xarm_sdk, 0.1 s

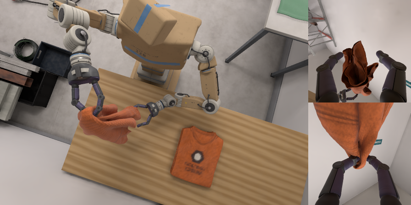R 497 -54 700, 86 51 0, -51 86 0, 2, tips 0 -4 146, 0 14 147. L 478 29 202, 70 -69 17, 70 71 0, 85, tips 0 51 146, 0 -50 147. Base. Camera 456 134 1216, -10 -3 -99, -32 95 0
right.set_servo_cartesian([496.6, -54.3, 699.9, 39.6, 89.9, 70.0])
right.set_gripper_position(13)
right.move_thumb(0.0, -4.5, 146.4)
right.move_index(0.0, 14.0, 147.4)
left.set_servo_cartesian([478.4, 28.6, 201.7, -0.6, 79.9, -45.3])
left.set_gripper_position(571)
left.move_thumb(0.0, 51.0, 146.2)
left.move_index(0.0, -50.4, 146.9)
base.move(0.0, 0.0, 0.0)

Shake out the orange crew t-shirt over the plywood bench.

right.set_servo_cartesian([496.3, -53.9, 700.3, -9.8, 89.9, 20.6])
right.set_gripper_position(0)
right.move_thumb(0.0, 26.0, 125.7)
right.move_index(0.0, -32.3, 115.9)
left.set_servo_cartesian([484.9, 22.5, 205.3, -0.5, 80.1, -45.1])
left.set_gripper_position(478)
left.move_thumb(0.0, 39.0, 146.2)
left.move_index(0.0, -41.4, 146.9)
